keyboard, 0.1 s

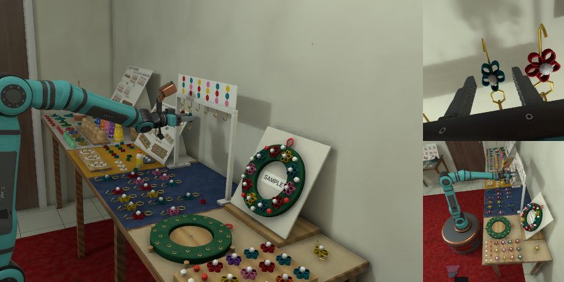R -85 316 1544, 84 -2 55, -55 1 84, 55. Base. Camera 601, 2 26 96, 100 -6 0

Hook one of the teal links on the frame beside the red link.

-
